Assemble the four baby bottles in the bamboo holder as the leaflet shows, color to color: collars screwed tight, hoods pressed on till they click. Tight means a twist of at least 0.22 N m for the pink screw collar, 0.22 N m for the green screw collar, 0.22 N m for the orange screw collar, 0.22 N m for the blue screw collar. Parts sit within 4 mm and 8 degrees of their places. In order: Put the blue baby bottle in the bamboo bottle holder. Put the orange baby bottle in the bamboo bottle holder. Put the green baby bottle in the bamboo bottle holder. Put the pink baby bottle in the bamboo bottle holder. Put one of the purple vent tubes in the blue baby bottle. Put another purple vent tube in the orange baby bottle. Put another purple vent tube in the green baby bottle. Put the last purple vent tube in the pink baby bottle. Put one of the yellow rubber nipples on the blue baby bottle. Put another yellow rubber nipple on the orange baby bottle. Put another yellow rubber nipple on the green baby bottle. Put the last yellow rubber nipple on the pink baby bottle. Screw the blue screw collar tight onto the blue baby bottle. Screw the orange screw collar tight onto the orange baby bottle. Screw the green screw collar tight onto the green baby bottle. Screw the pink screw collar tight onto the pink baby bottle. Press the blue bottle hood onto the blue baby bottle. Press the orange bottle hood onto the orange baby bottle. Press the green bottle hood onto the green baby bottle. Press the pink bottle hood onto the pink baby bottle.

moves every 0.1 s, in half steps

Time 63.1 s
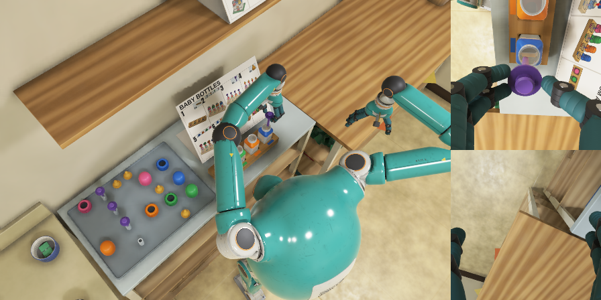C560 R640794444500600500404500529126t500425646i512574647m488574647e690747390 L552809469500600500433500574031t500525646i512476646m488477647e507756409

hold
hold
hold
L494510505
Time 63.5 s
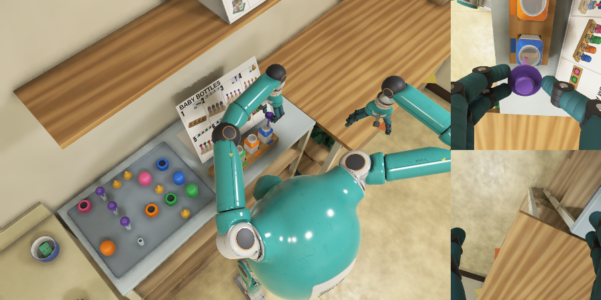C560 R640794444500600500404500529126t500425646i512574647m488574647e690747390 L552809469500600500433500574031t500525646i512476646m488477647e507756409

L488524508
L494544505497500499500
L498560501
L500560500
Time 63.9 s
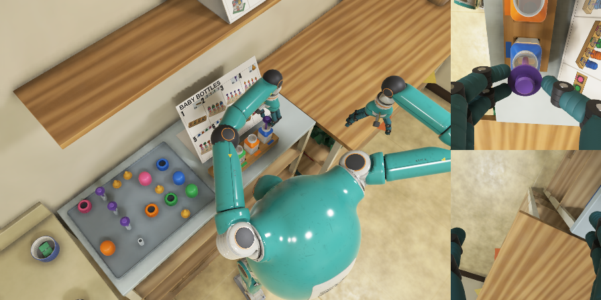C560 R640794444500600500404500529126t500425646i512574647m488574647e690747390 L550820470500600499433501574031t500525646i512476646m488477647e506761410

L500554500
L500544500
L500536500
L500526500
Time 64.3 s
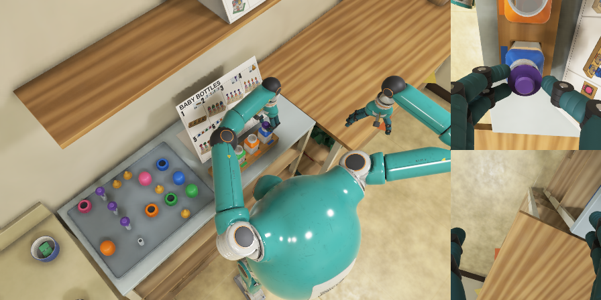C560 R640794444500600500404500529126t500425646i512574647m488574647e690747390 L550829470500600499433501574031t500525646i512476646m488477647e505766411

L500516500
L500508500
hold
hold
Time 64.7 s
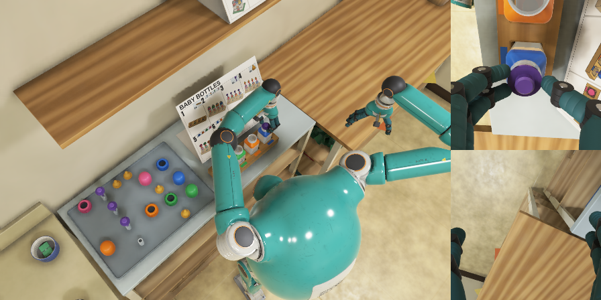C560 R640794444500600500404500529126t500425646i512574647m488574647e690747390 L551830470501600499433501574031t500525646i512476646m488477646e505767411

hold
Lt500498499i500501500m500501500
L498500501t500501500i500501500m500501500
Lt500502500i500498500m500499500
Lt500503500i500497500m500497500
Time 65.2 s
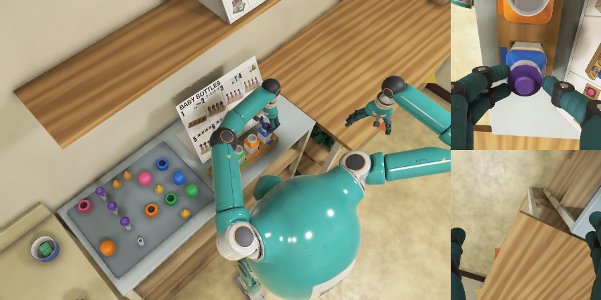C560 R640794444500600500404500529126t500425646i512574647m488574647e690747390 L551830470501600499433501574032t500526646i512476646m488477646e505767411

Lt500504500i500496500m500496500
L500500500
Li500499500m500497500
hold
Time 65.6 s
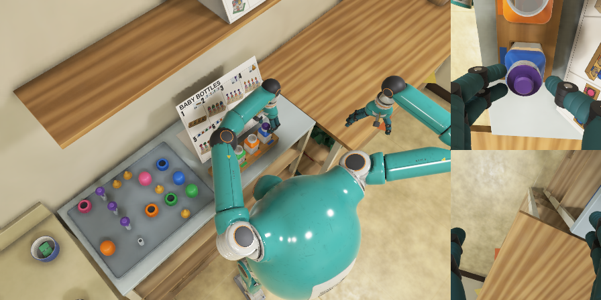C560 R640794444500600500404500529126t500425646i512574647m488574647e690747390 L550830470500600499433501574040t500530646i512472647m488473647e505767411

L500496500
L500482500i500499500
L497464499
L489452492
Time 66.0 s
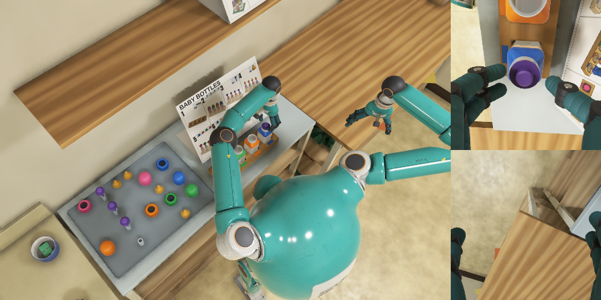C560 R640794444500600500404500529126t500425646i512574647m488574647e690747390 L550826470500600499433501574041t500530646i512472647m488472647e504765411

L474450480t500501500i500498500m500498500
L447466462
L426486446500500500500t500501500i500499500
L408500434500500500500t500501500
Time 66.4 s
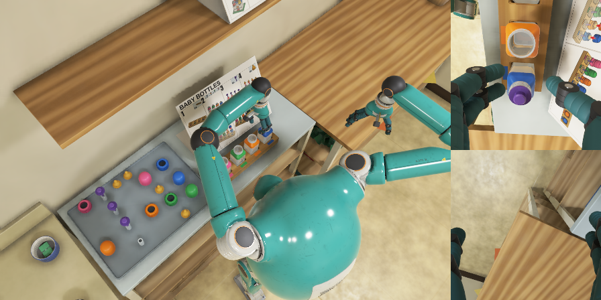C560 R640794444500600500404500529126t500425646i512574647m488574647e690747390 L537819460500600500433501574043t500530646i512470647m488470647e489759406

L400506427
L396508423
L398508422498500501500
L396508423
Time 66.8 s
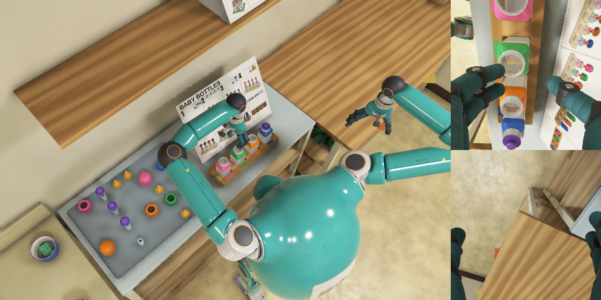C560 R640794444500600500404500529126t500425646i512574647m488574647e690747390 L515820444500600500433501574044t500531646i512470647m488470647e465758392

L397508424500500500500
L396508423e423494405
L399508424499500503500
L398508422
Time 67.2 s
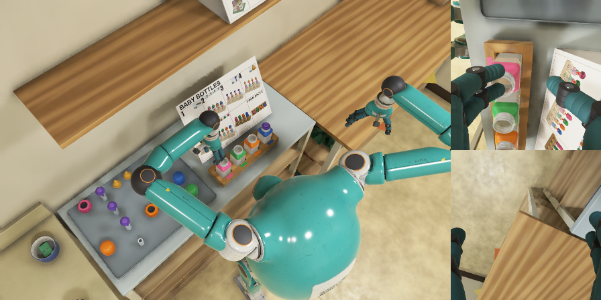C560 R640794444500600500404500529126t500425646i512574647m488574647e690747390 L492822427500600500433500574044t500531646i512470647m488470647e447757370

L399508424
L396510423
L399512424
L398512422
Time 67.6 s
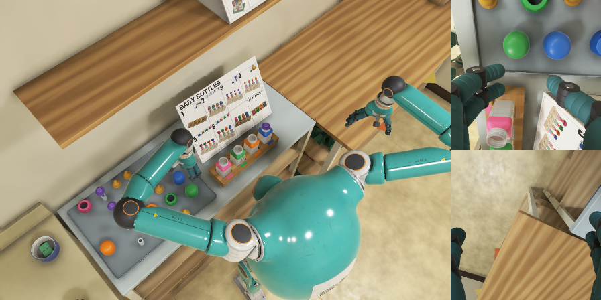C560 R640794444500600500404500529126t500425646i512574647m488574647e690747389 L472824412501600500433500574044t500531646i512470647m488470647e437759346

L398512422e491496390
L399510424
L399510424
L398512422501500502500
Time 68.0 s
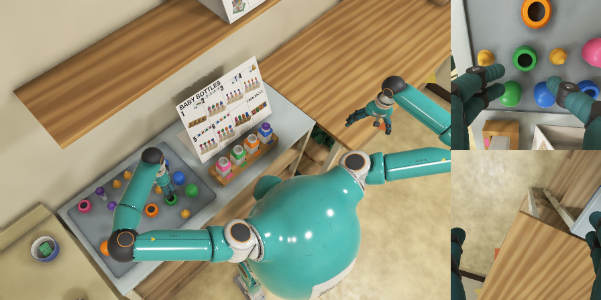C560 R640794444500600500404500529126t500425646i512574647m488574647e690747389 L447827394501600500433501574044t500531646i512470647m488470647e437759322

L398510422
L399510421
L401512424
L409512432
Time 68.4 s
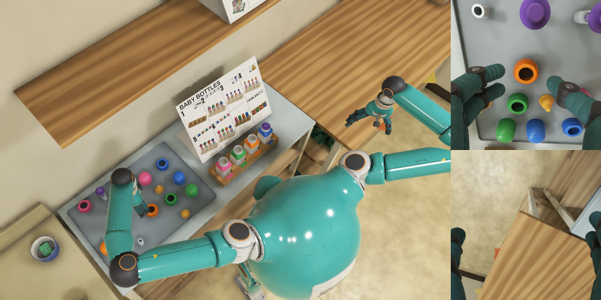C560 R640794444500600500404500529126t500425646i512574647m488574647e690747389 L424830377501600500433500574044t500531646i512470647m488470647e441758306

L423512440
L445514458
L468516476499500503500
L485510488
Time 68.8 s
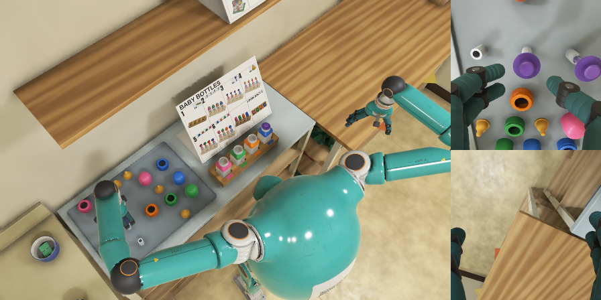C560 R640794444500600500404500529126t500425646i512574647m488574647e690747389 L414833369500600500433500574044t500531646i512470647m488470647e442758302

hold
hold
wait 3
L501500502
hold
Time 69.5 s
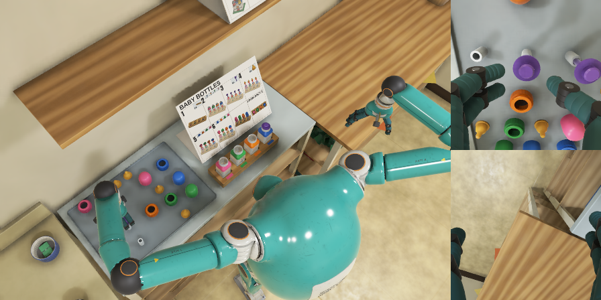C560 R640794444500600500404500529126t500425646i512574647m488574647e690747389 L414833369500600500433500574044t500531646i512470647m488470647e442758301

hold
hold
L500514500
L500528500
L500534500
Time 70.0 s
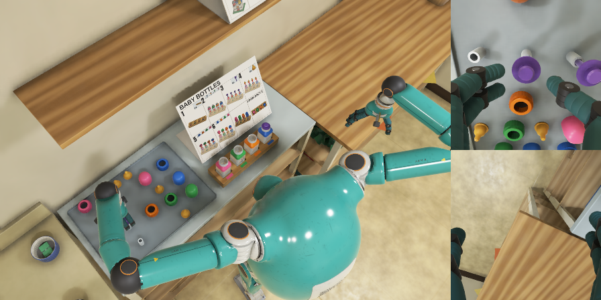C560 R640794444500600500404500529126t500425646i512574647m488574647e690747389 L414836369500600500433500574044t500531646i512470647m488470647e442759302

L500534500
L500528500
L500518500
L500508500
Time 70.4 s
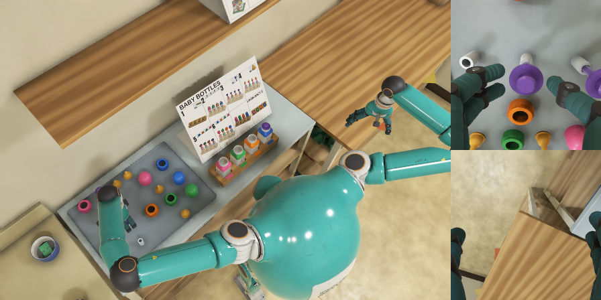C560 R640794444500600500404500529126t500425646i512574647m488574647e690747389 L414842369500600500433500574044t500531646i512470647m488470647e441760303

hold
hold
Lt500496500i500504500m500504500
Lt500495500i500505500m500505500
Lt500495500i500505500m500505500
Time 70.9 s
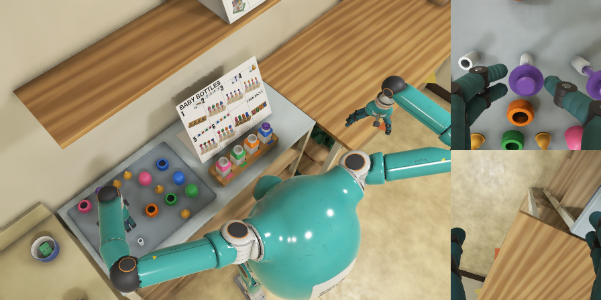C560 R640794444500600500404500529126t500425646i512574647m488574647e690747389 L414842369500600500433500574037t500527646i512474647m488473647e441760303

Lt500495500i500505500m500505500
Lt500495500i500505500m500505500
Lt500498500i500501500m500505500
Lt500500499m500505500
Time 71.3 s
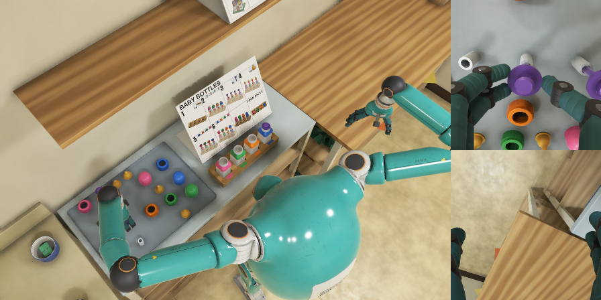C560 R640794444500600500404500529126t500425646i512574647m488574647e690747389 L414842369500600500433500574031t500525646i512476647m488477647e441760303

Lt500496498i500503499m500502499
Lt500495498m500501499
hold
hold
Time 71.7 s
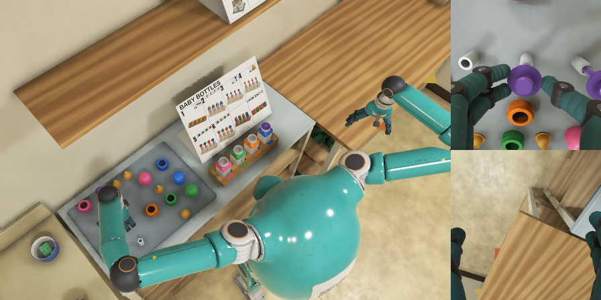C560 R640794444500600500404500529126t500425646i512574647m488574647e690747389 L414842369500600500433500574030t500524645i512476647m488477646e441760303

L500482500t500496500
L501462502
L507440505
L514428511
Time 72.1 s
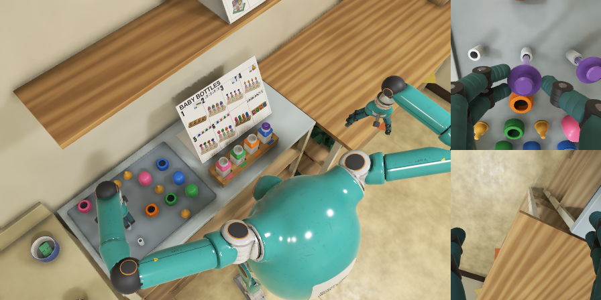C560 R640794444500600500404500529126t500425646i512574647m488574647e690747389 L415832370500600500433500574030t500524646i512476647m488477646e442759302

L537440528
L564460546
L583470563e490492534
L595472573
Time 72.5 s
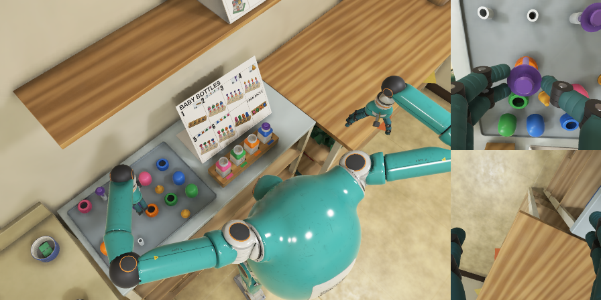C560 R640794444500600500404500529126t500425646i512574647m488574647e690747390 L427824379499600500433500574030t500524646i512476647m488477646e441757305

L601472575
L602478574498500496500
L599472576501500497500e486494579
L601472576e491486589
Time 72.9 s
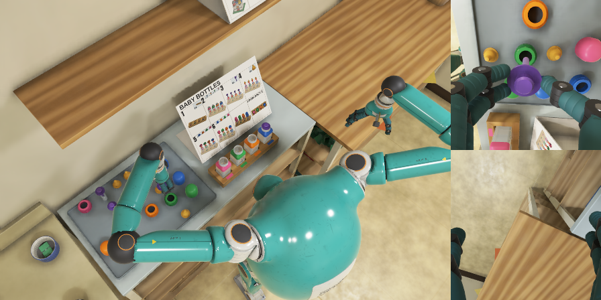C560 R640794444500600500404501529126t500425646i512574647m488574647e690747390 L449817395500600500433500574030t500524646i512476647m488477646e438756321

L602472574
L601468575
L602472574
L600474573
